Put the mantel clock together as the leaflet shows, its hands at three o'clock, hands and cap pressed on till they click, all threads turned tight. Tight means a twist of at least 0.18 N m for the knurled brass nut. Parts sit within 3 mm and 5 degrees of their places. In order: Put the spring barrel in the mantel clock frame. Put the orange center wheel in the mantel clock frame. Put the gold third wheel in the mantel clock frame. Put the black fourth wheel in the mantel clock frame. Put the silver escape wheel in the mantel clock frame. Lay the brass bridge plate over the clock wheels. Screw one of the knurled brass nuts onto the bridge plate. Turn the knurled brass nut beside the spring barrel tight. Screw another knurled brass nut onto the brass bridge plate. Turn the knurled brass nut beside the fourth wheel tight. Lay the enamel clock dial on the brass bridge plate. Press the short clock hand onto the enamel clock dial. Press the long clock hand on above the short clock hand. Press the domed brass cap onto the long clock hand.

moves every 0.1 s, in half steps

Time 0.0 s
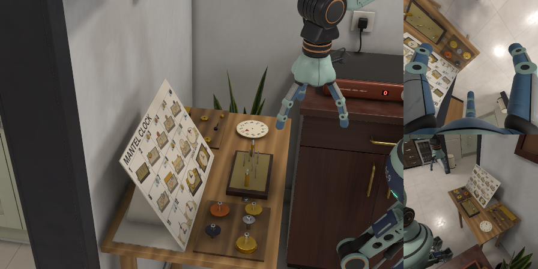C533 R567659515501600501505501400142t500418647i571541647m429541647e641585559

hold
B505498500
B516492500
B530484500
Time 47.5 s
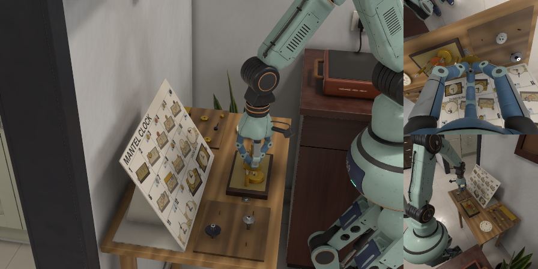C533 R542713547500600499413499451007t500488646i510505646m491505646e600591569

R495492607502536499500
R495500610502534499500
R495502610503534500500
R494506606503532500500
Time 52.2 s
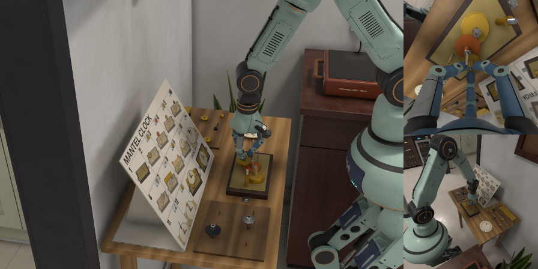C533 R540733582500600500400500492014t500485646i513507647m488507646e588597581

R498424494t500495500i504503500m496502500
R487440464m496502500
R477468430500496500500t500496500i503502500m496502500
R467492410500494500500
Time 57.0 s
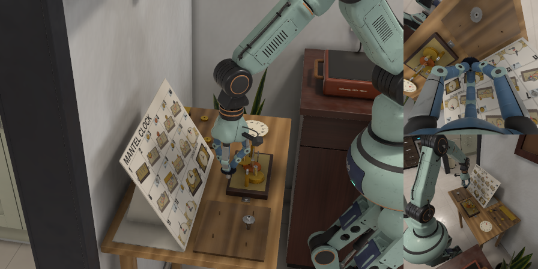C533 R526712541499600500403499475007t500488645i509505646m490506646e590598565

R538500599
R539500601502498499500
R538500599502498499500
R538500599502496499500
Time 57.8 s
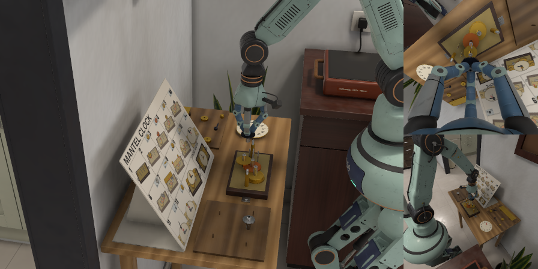C533 R543713583500600499405499470007t500488645i509505646m490506646e603588581

R519528552503498500500
R509540526
R502540509
R500532503
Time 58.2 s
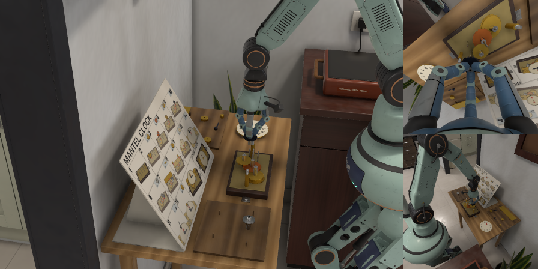C533 R544721589500600500405500469007t500488646i509505646m490505646e600590584

R501518502
hold
hold
hold
R499502498
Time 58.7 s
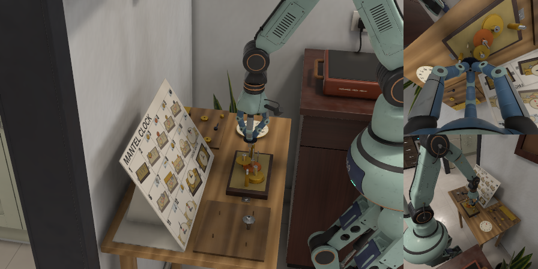C533 R545722589500600500405500469007t500488646i509505646m490505646e598591584

R499504496
R499506496
R500510497
R500510500
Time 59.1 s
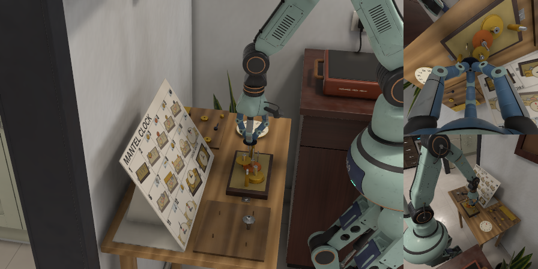C533 R545724588500600500405500469007t500488646i509505646m490505646e597591584

R500510500
R500510500
R500510500
R500510500
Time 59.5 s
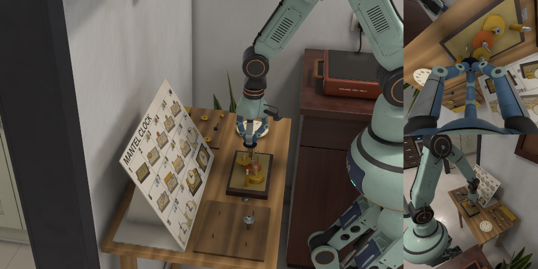C533 R545726588500600500405500469007t500488646i509505646m490505646e595592584

R500510500
R500510500
R500510500
R500510500
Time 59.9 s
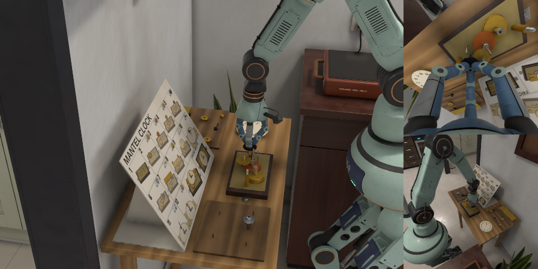C533 R545728588500600500405500469007t500488646i509505646m490505646e594593584

R500510500
R500510500
R500510500
R500510500
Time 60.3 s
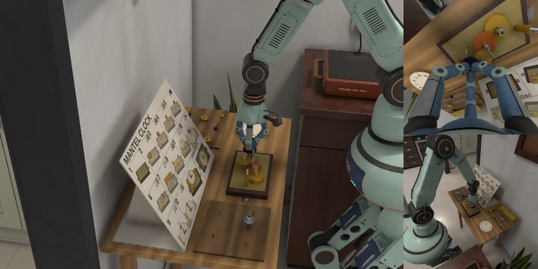C533 R545731588500600500405500469007t500488646i509505646m490505646e592595584

R500510500
R500510500
R500510500
R500510500i488492492m512493492
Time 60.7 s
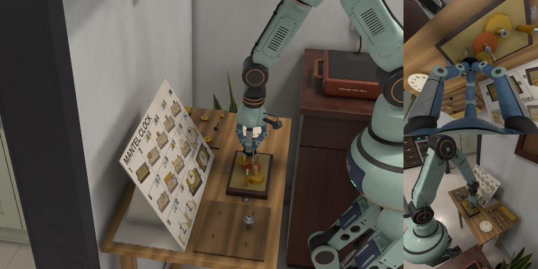C533 R545733588500600500405500469007t500488646i509505646m490505646e590596584

R500510500
R500510500
R500510500
R500508500
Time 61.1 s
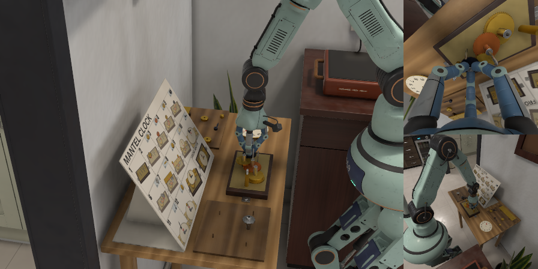C533 R545735588500600500405500469007t500488646i510505646m491505646e588597584

hold
hold
Rt500507496i490495495m509495495
R500498500t500503499i497498499m503498499
Rt500499500i501500500m499500500
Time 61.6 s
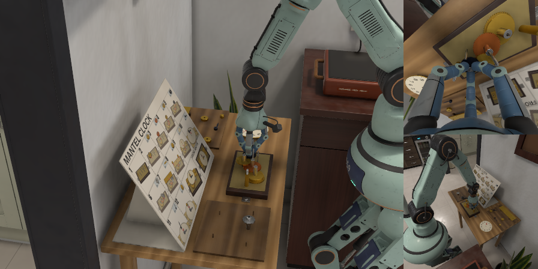C533 R545735588500600500405500469007t500487646i510505647m490506646e588597584

R500496500t500497500i503501500m497501500
R500484500i502501499
R500468500
R500440497i502502500m499501500
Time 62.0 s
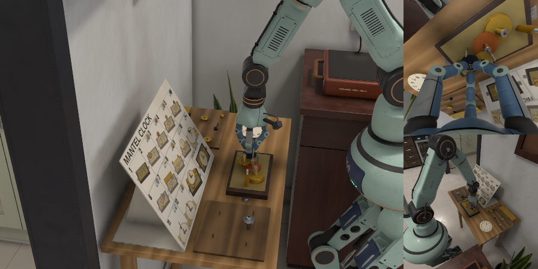C533 R545732588500600500405500469013t500485646i512506646m488507646e591595584

R499424490500498500500t500496500i505504500m496503500
R496446453500490500500
R492480414500482497500m496502501
R488500394500478497500t500498501
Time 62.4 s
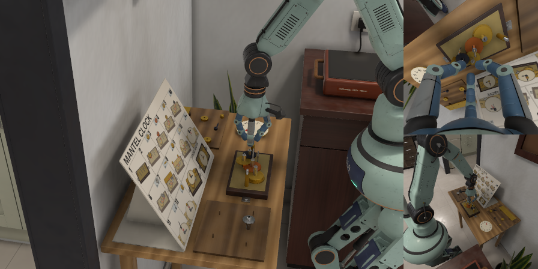C533 R544720578500600500407500463022t500481646i517509646m484509646e599590580

R488508394500478500500m499501501
R491510394498478501500m499501500
R491510392497476500500
R489510393497476500500
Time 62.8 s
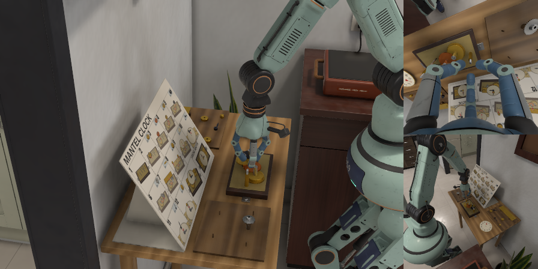C533 R542722555500600501415500447024t500480647i517510646m483510647e595593571

R488510391497478500500
R488510391498478501500
R489510393498478501500
R492516402497478500500
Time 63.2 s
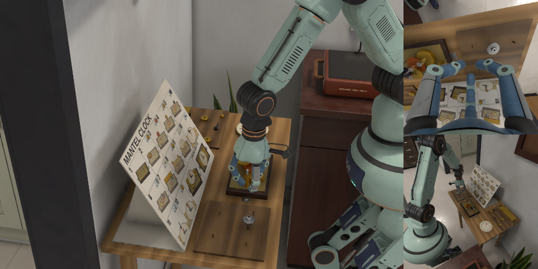C533 R539724532500600501425500434024t500480647i517510646m483510647e591598561

R492524417499480498500
R494530447500486500500
R497528479498494501500
R500518497
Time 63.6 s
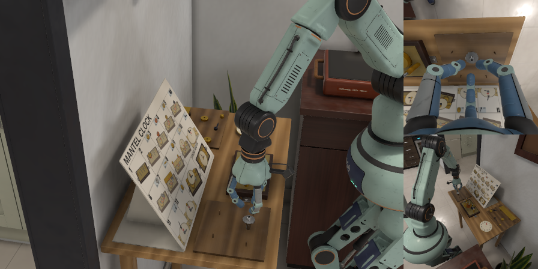C533 R538730519500600501433501426024t500480647i517510646m483510647e587604553

R501506502
hold
hold
R499510498
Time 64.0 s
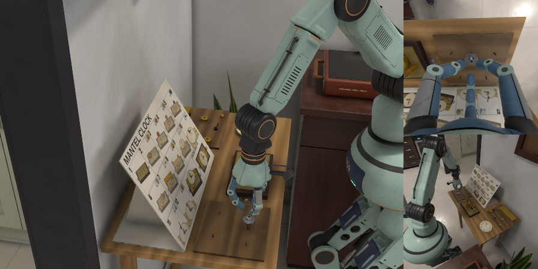C533 R538731520500600500433500426024t500480647i517510646m483510647e587604553

R500520497
R500526497
R502526499t500506500i497498501m504498500
R500526500
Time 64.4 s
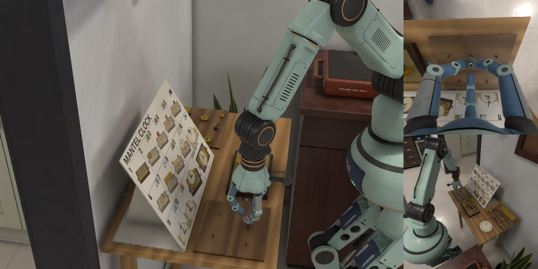C533 R538736519500600500433500426023t500481647i517509646m483510647e584607551

R500520500t500506499i496498500m504498500
R500512500t500506500i495497500m504497500
Rt500505500i495497500m504497500
Rt500499500i495498500m504497500
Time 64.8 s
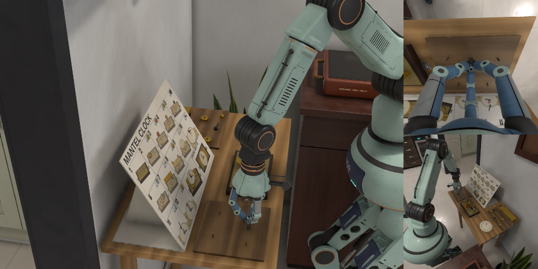C533 R538738519500600500433500426011t500487647i512507647m488507647e583608551

Rt500499499i499500499m505497500
Rt500504498i496498498m503499498
Rt500509497i491495495m508496495
Rt500511496i488494494m509495494
Ri488493493m510495494
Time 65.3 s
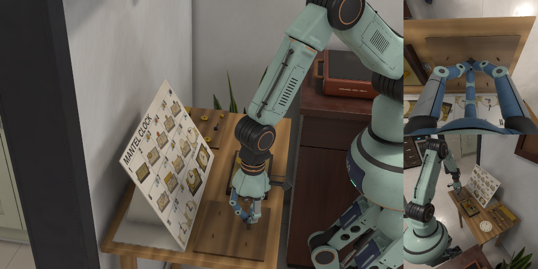C533 R538739519500600500433500426007t500489647i511506647m490505646e583608551

R500500500t500510496i487492493m511494494
R499488498t500510495i486492492m513494493
R499474498t500511494i485491491m514493492
R500454500
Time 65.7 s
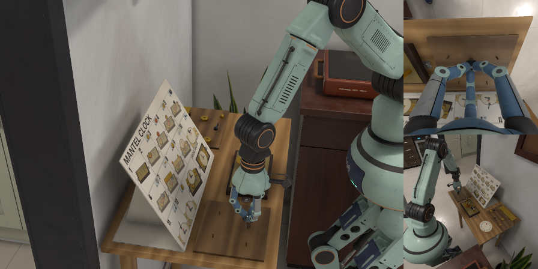C533 R538736519500600500433500426007t500490646i511506647m490505646e584607551

R501436502
R504418510
R505410524500498500500
R509422550500490500500
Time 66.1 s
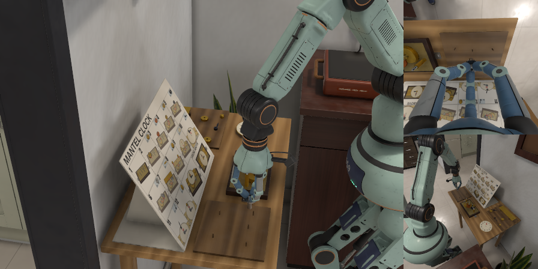C533 R539719521499600500433500426006t500491646i511506647m490505646e593598558

R514442575500480500500t500510495i484492491m514494492
R516468592502478499500
R517490599502478499500
R519500602502476499500
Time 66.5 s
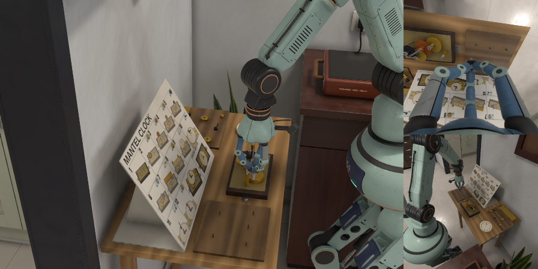C533 R542711540500600499445499416006t500491646i511507647m490505646e601591568

R519500602502478499500
R519500602503478500500
R519502602503478500500
R519502605503478500500
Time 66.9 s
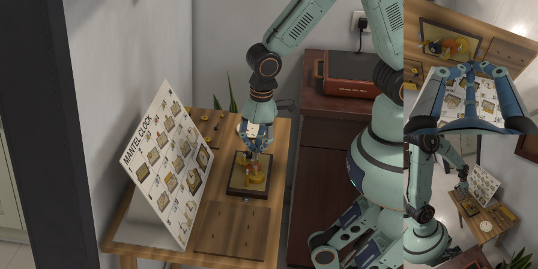C533 R547711562500600499461499408006t500491646i511507647m490505646e606587576

R518502601503478500500i484492491m515495492
R517508591503478500500
R514514578502480499500
R508528552502486499500t500509495m514496492
